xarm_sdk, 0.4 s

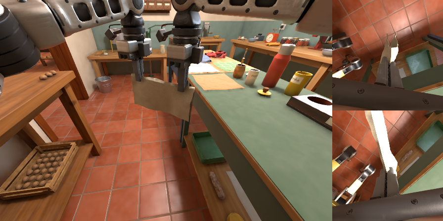R 479 -27 953, 0 0 -100, 89 -46 1, 2. L 558 123 951, 0 0 -100, 89 -46 0, 2. Base. Head 3 36. Camera 128 5 1113, 81 4 -58, 5 -100 0
right.set_servo_cartesian([479.5, -26.8, 952.6, 179.7, 0.1, 62.8])
right.set_gripper_position(14)
left.set_servo_cartesian([558.4, 123.3, 951.1, -179.8, 0.1, 62.7])
left.set_gripper_position(15)
base.move(0.0, 0.0, 0.0)
head.move(2.9, 35.5)

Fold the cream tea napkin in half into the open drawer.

right.set_servo_cartesian([479.2, -27.9, 952.8, 179.7, 0.1, 62.8])
right.set_gripper_position(0)
left.set_servo_cartesian([558.2, 122.4, 951.3, -179.8, 0.1, 62.3])
left.set_gripper_position(0)
base.move(-0.2, 0.0, -10.7)
